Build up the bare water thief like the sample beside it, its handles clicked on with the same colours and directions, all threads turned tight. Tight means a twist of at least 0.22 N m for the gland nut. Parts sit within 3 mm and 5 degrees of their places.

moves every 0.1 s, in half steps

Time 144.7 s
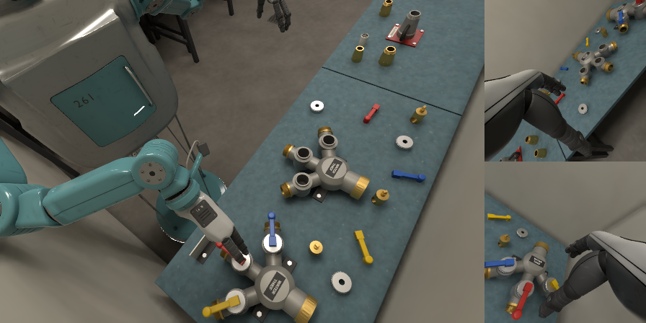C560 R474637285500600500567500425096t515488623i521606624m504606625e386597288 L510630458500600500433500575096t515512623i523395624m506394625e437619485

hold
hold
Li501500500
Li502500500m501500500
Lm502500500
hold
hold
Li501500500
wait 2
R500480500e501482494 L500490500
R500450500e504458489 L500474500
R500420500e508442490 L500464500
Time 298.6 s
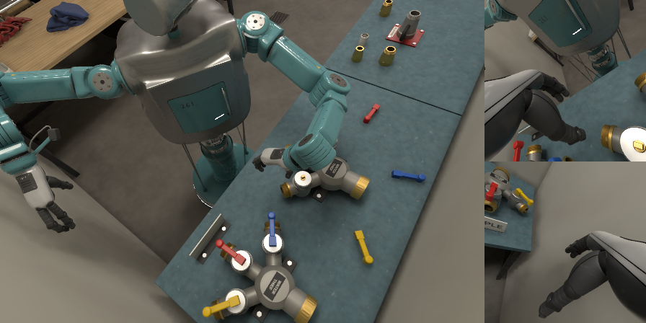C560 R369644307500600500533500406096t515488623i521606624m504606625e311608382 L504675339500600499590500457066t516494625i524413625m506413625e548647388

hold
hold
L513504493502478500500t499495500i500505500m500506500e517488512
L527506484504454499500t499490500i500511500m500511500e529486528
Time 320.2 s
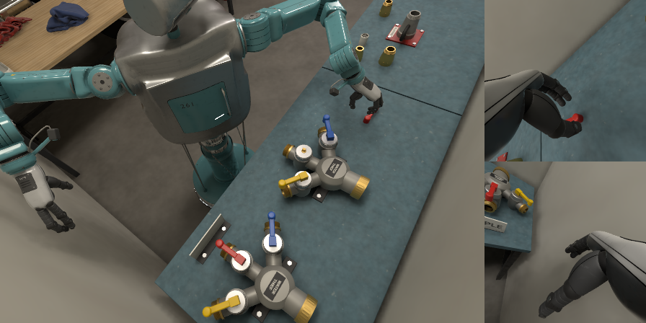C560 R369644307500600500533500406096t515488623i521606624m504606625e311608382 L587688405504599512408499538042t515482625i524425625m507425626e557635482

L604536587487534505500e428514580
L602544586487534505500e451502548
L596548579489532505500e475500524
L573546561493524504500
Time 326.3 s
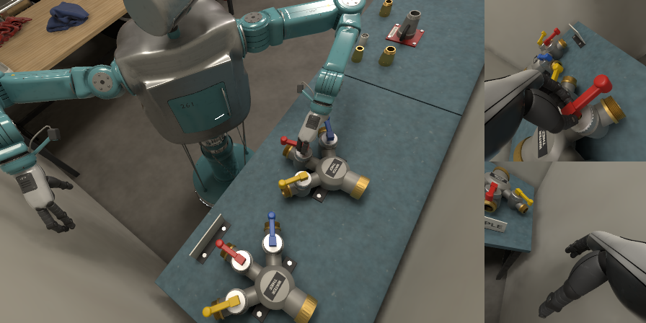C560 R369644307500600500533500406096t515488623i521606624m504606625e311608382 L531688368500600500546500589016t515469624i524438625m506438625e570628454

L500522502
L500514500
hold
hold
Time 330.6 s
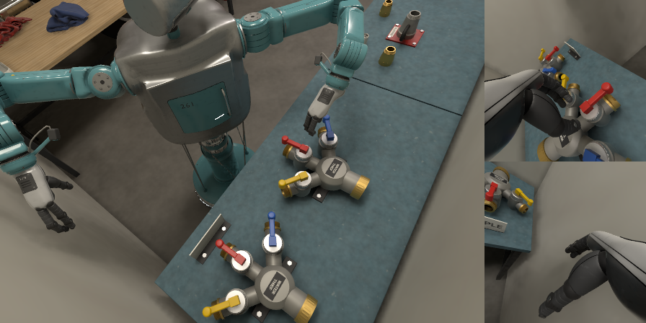C560 R369644307500600500533500406096t515488623i521606624m504606625e311608382 L541666377500600499560500580035t515478624i524429625m506428626e567627465

L560456556
L539478536
L516494517
hold
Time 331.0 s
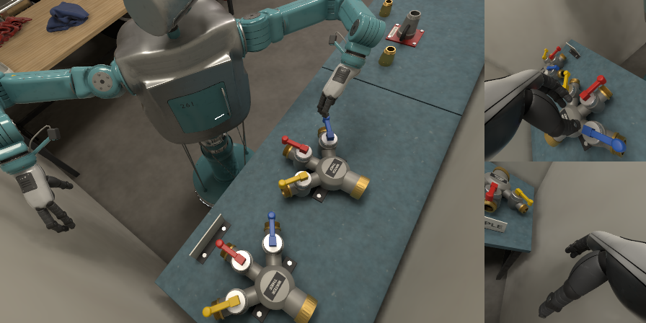C560 R369644307500600500533500406096t515488623i521606624m504606625e311608381 L549660385500600499561501580035t515478624i524429625m506428626e564629471

hold
L500500500
hold
hold
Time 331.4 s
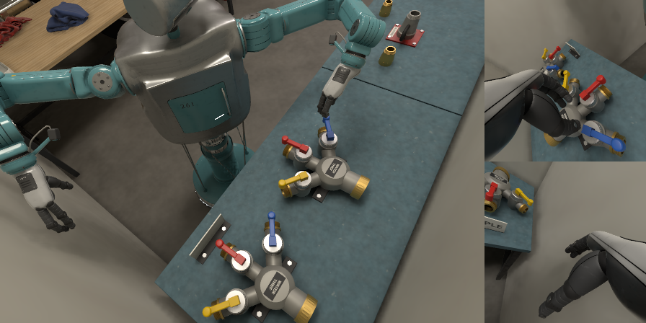C560 R369644307500600500533500406096t515488623i521606624m504606625e311608381 L549660385500600500561500580035t515478624i524429625m506428626e564629471

hold
hold
hold
hold
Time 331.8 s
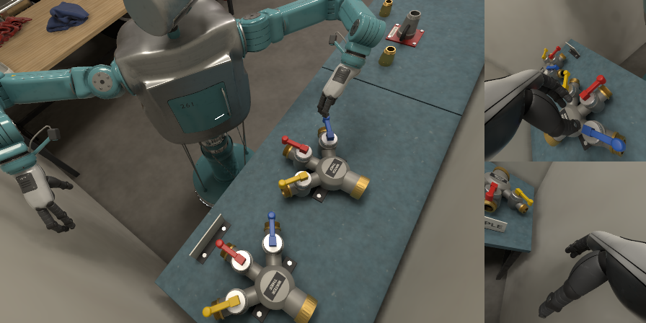C560 R369644307500600500533500406096t515488623i521606624m504606625e311608381 L549660385500600500561500580035t515478624i524429625m506428626e564629471

done
